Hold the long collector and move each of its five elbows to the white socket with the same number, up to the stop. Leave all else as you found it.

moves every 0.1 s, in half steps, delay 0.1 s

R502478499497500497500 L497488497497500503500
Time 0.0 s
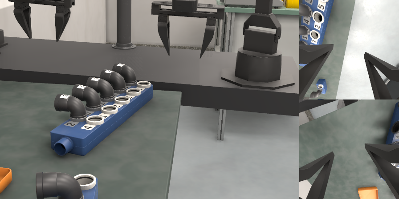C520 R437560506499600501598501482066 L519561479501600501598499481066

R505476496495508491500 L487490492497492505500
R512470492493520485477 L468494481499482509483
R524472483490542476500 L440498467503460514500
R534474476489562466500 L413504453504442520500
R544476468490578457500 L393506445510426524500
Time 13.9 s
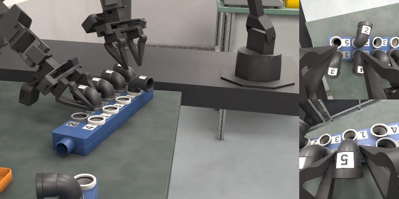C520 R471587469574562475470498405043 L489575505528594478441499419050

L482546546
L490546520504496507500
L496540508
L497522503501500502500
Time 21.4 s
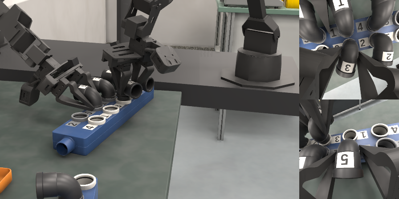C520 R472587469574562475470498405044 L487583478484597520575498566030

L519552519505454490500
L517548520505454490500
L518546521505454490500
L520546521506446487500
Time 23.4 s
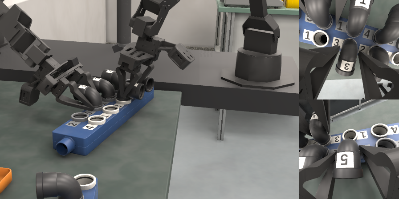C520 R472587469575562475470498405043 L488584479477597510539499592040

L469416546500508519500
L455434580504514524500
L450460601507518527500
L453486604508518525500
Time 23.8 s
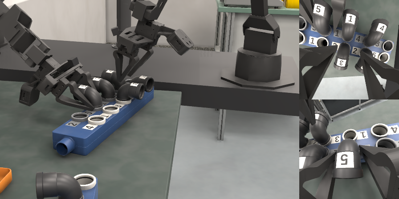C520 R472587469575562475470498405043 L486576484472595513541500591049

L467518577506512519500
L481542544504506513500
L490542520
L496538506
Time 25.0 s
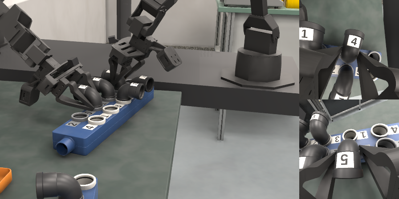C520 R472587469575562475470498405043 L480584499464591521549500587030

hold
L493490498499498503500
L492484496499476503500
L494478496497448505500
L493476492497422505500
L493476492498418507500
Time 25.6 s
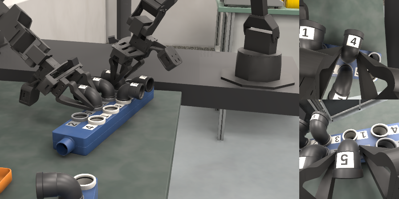C520 R472587469574562475470498405043 L480584499463591518542500591030

L490472491499448509500
L486468490499484509500
L484462491497518509500
L484456491497538509500
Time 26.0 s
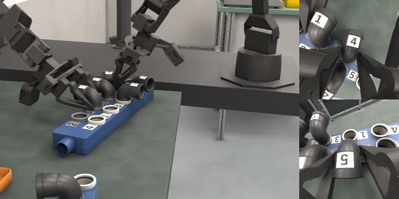C520 R472587469575562475470498405043 L480585498459591505513500599030

L483454493495554510500
L482454496493560511500
L482454496493560511500
L484454497492560509500
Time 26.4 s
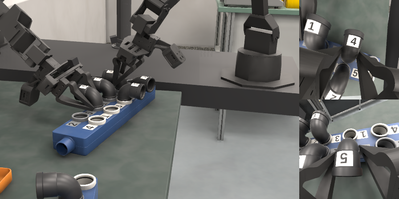C520 R472587469575562475470498405043 L481584499462591516537499593030

L484454497494562508500
L485454499494562508500
L485452501494564508500
L484450503494560508500
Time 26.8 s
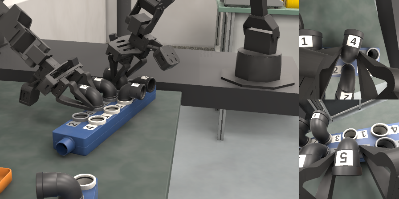C520 R472587469575562475470498405043 L482583499470591527565499576030

L484444501494544508500
L484442501
L484452501
hold
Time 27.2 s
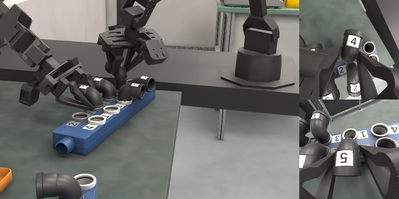C520 R472587469574562475470498405043 L481578500476591534583501556030

hold
hold
L492456496496500508500
L494444496499498509500
L494442481500494506500
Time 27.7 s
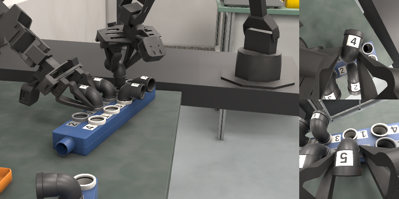C520 R472587469574562475470498405043 L481577500477591534584500555030

L493444460499488504500
L490436427499478503500
L490432400496470501500
L488440377496464501500
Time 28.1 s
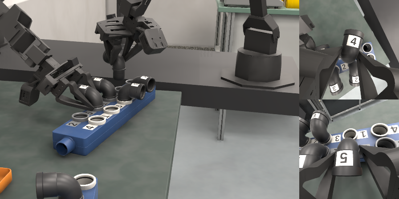C520 R472587469574562475470498405043 L480571497475590535581500559030

L487450361496460501500
L484466353496458501500
L486482351497456503500
L486502357497458503500
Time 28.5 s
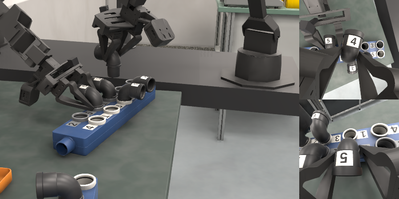C520 R471587469574562475470498405043 L478564477469591528566499575030

L483522368496462506500
L479538393497470505500
L474544422496478508500
L471538457497486505500
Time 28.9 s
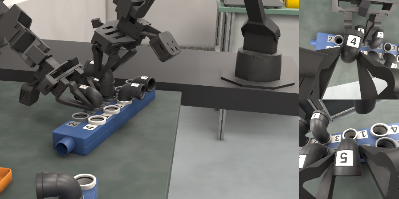C520 R471587469574562475470498405043 L476569456464591521548499587030

L473526482
L480508496
L483494499
hold
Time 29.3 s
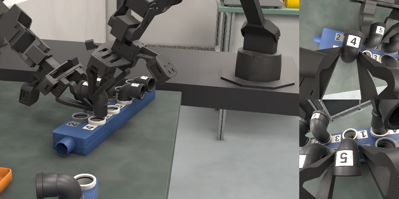C520 R471587469574562475470498405043 L473577451462591519543499590030

hold
L491486497496500501500
L487486494494500500500
L487488494
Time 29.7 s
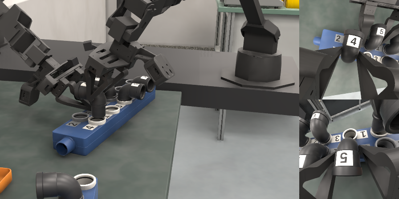C520 R471587469574562475470498405043 L473578451462591519543499590030

L491490497496500499500
L494492500
L495492497
L495492497497502503500
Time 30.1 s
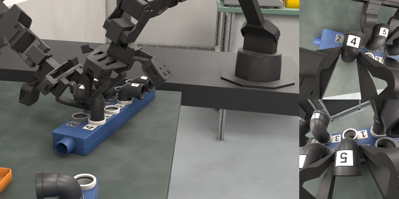C520 R471587469574562475470498405043 L472579451464592518543499590030

L493496498
L493498498
L494500500
hold
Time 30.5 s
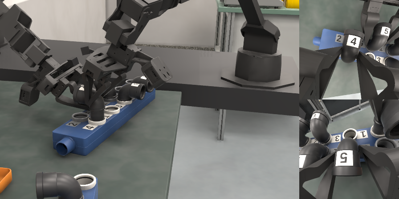C520 R471587469574562475470498405043 L472579451464592517543500590030

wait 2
L496492499499500503500
hold
L500504500501500502500
L502516499
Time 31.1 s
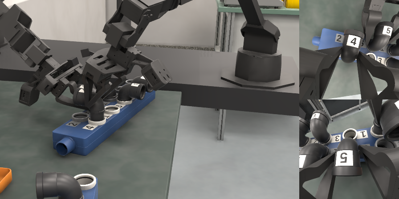C520 R471587469574562475470498405043 L472580451464591517543500590030

L505526503502498499500
L508538506503494495500
L513554508505484490500
L519566513508472487500
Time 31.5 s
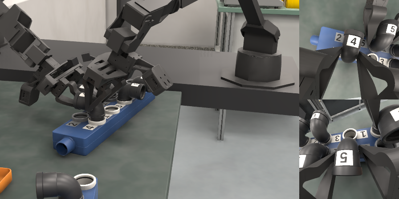C520 R471587469574562475470498405043 L472583451462591517542500591030

L520574514509460484500
L520576514509454484500
L522576514509452484500
L522570516508452485500
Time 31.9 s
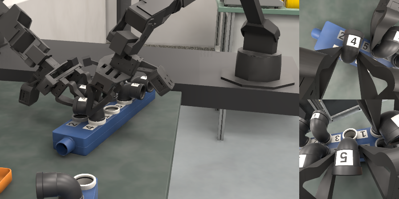C520 R471587469574562475470498405043 L472585450460591509522500598030

L522570516509448484500
L522570516511448484500
L523568518512460485500
L523568518512474485500
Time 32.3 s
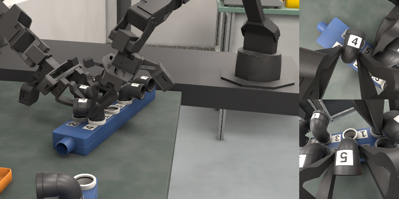C520 R471587469574562475470498405043 L472585450459591498498501600030

L523566520
hold
R480608528516498518500 L521558518515490487500
R487578519512498511500 L509512508505496496500
R493548511506500506500 L495466497496500506500
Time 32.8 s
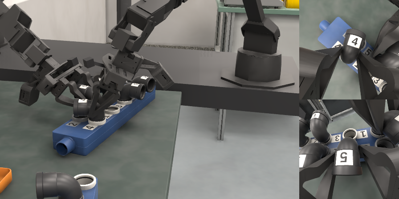C520 R471587469574562475470498405043 L471585450459591495494502600030

R496540508506500504500 L492454496494502506500
R496536508506500504500 L492454496494502506516
R499516503503500501500
R503490497499500498500 L494452494
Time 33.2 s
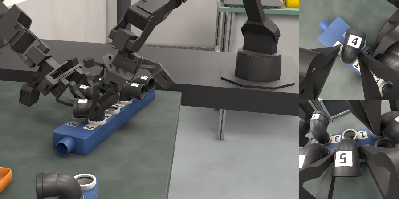C520 R472587469575562475470498405043 L471585450459591496494502600046

R503456497497500497500 L497448492494500506500
R501420496494500496500 L502440493
R496390499 L508426491
R492360501 L512414492
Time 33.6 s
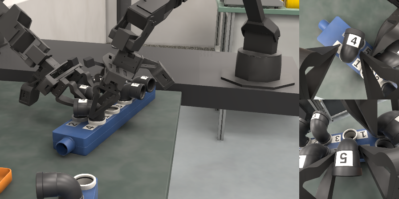C520 R471587469574562476470499405043 L472585450459591496495502600046

R490336501489500491500 L513406494
R491336505 L510404499491504505500
R499364522492502494500 L501414515489514499500
R511396545495506497500 L489426531490528495503
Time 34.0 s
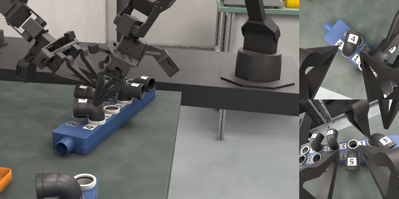C520 R470572470575561475470498405043 L474578451459591496495502600046

R535432579496508499500 L479452549492540488500
R558458609496510501500 L471474565495550485500
R573476629496512501500 L470482569497554484500
R573488629497512503500 L472488568499554484500
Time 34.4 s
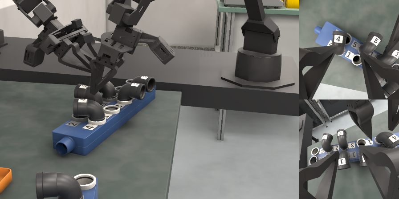C520 R474569481571564472464500407043 L473575458467594503517503598049

R557518605495510504500 L479494556499546485500
R537546572496506506500 L483500544499536490500
R518552536 L488514527501524496500
R508548510 L492526513
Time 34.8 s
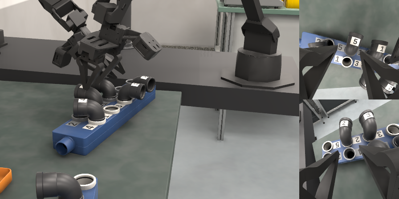C520 R483578499567568470460499409043 L470577468477597511541500591049

R502544499497502499500 L495530504
R500530500499502498500 L496530501
R499524504502502499500 L496522501
R494528508503500503500 L496514501
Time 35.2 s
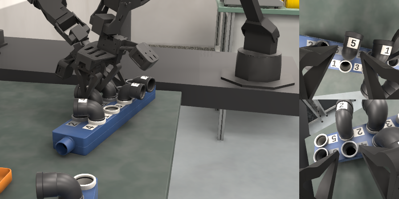C520 R483586499566568469459498409043 L470582469478597512544499590049

R488544515506498506500 L496504501
R481562519510498511500
R475584525511498515500
R468602530515498518500
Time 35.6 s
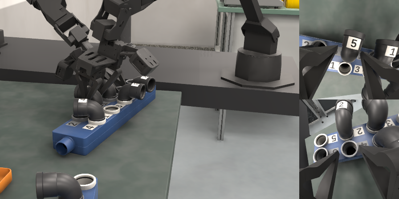C520 R483586499567568469459498409043 L470585469478597512544499590049

R466606530515498520500
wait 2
L496488499498502501500
L495486497496502501460
L495484497496502501460
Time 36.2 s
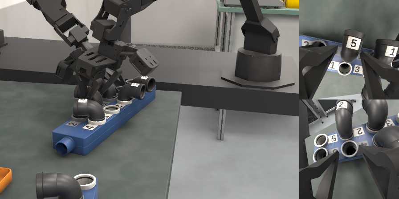C520 R483586499567568469459498409043 L470585469478597512544499590049

L493482498496502501468
hold
R466606530 L492480496497496503500
L490468495496474506500
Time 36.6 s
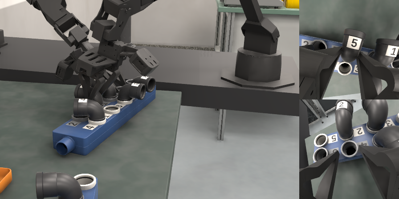C520 R483586500567568469459498409043 L470585469479597512544498590030

L489456493494448508500
L490454491494424508500
L490454491494422508500
L488456489494450508500
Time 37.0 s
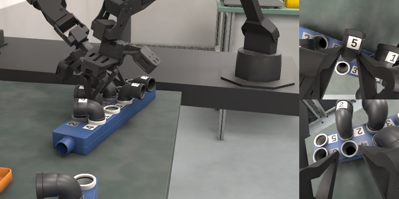C520 R483586500567568469459498409043 L470585469478597508525498597030

L487458487495486510500
L485452488493520511500
L484446489491540511500
L484444491491556511500
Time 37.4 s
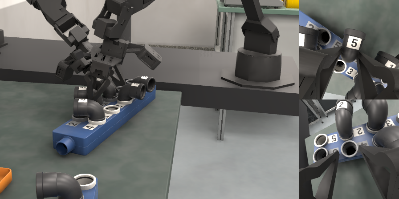C520 R483586500567568469459498409043 L470585468477597504508498600030

L487442492491560511500
L487442492491562511500
L487442494491562511500
L487442494491562510500
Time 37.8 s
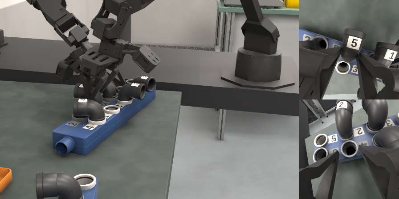C520 R483586500567568469459498409043 L470584469478597511538498592030

L488442496492562509500
L490442495492562509500
L491442497492562509500
L491446497492562509500
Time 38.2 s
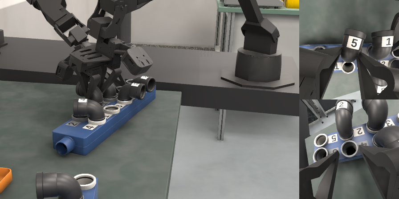C520 R483586500567568469459498409043 L470583469483597517567499574030

L491454497494556506500
L493466498495540504500
L496478501497522499500
hold
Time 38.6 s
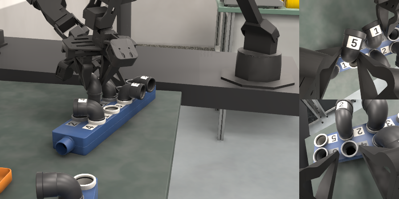C520 R483586500567568468459498409043 L470578469487597520587502549030

hold
L494484500499502503500
hold
hold
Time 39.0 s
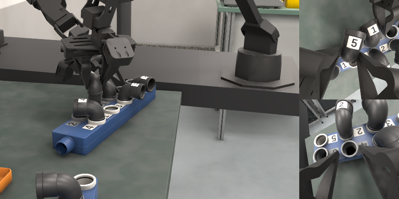C520 R483586500567568468459498409043 L470578470489597521589500546030

L497472497503500503500
L499456498505498503500
L513436502504496505500
L530422509500492506500
L553408526496488508500
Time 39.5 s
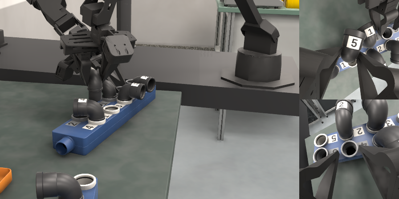C520 R483586500567568468459498409043 L471576470490596524588497547030

L572396545492482509500
L581408572492480509500
L582434593494478506500
L579458609496476506500
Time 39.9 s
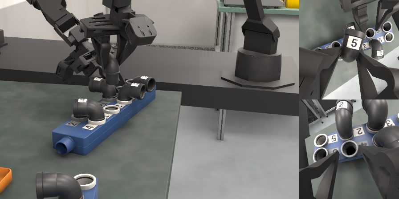C520 R483586500567568468459498409043 L481567477488596524585498553030

L570476620496476506500
L553498626497476505500
L537516623497478505500
L521536607497482505500
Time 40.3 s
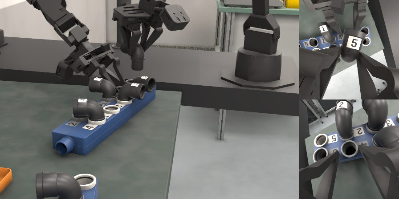C520 R483586500567568468459498409043 L493565494485596522576498565030

L510548585497488505500
L503548554
L501540529499496503500
L499520511
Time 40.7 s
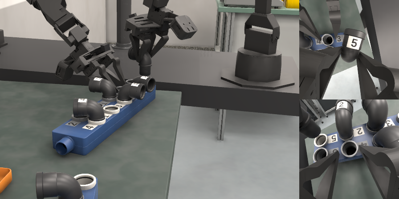C520 R483586500567568468459498409043 L496574509484596521571497570030

hold
hold
hold
L498502501498500501500
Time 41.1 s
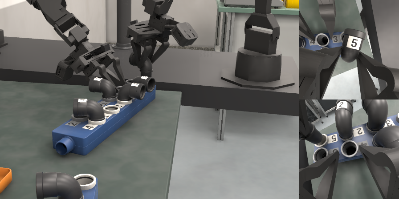C520 R483586500567568468459498409043 L497577510483596520570497571030

L500508500
L500514500
L498518501
L498522501498502501500
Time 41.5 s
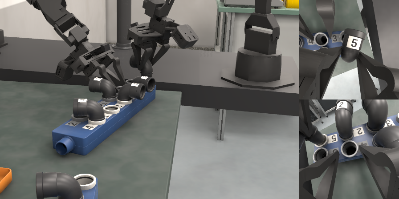C520 R483586500567568468459498409043 L497578510483597520570497571030

L499528503
L504532505501498497500
L508534506503494495500
L511538509504482492500
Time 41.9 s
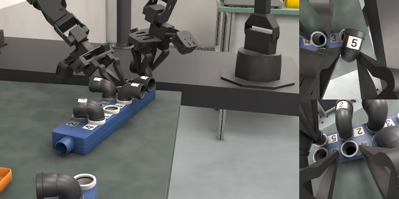C520 R483586500567568468459498409043 L497582510483597519570498571030

L516538511503472491500
L518540511503462491500
L520540510505456490500
L520538510503454491500
